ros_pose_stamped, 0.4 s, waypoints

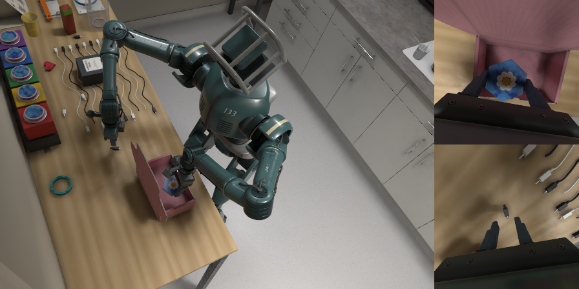R 416 -245 86, -2 -1 -100, -68 -74 2, 34. L 363 74 116, 26 -9 -96, -33 -95 0, 77. Base. Camera 824 510 1415, -46 -30 -83, -73 66 17
right_pose: {position: {x: 0.4164, y: -0.2447, z: 0.0857}, orientation: {x: 0.932, y: -0.362, z: -0.009, w: 0.009}}
right_gripper: {position: 0.0343}
left_pose: {position: {x: 0.3634, y: 0.0735, z: 0.1159}, orientation: {x: 0.976, y: -0.164, z: 0.138, w: 0.023}}
left_gripper: {position: 0.0771}
base: {forward: 0.0000, left: 0.0000, turn_left: 0.000}

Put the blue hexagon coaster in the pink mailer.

right_pose: {position: {x: 0.4164, y: -0.2444, z: 0.0858}, orientation: {x: 0.932, y: -0.362, z: -0.009, w: 0.009}}
left_pose: {position: {x: 0.3645, y: 0.0738, z: 0.0826}, orientation: {x: 0.976, y: -0.166, z: 0.138, w: 0.023}}
left_gripper: {position: 0.0671}
base: {forward: -0.0001, left: 0.0002, turn_left: 0.000}
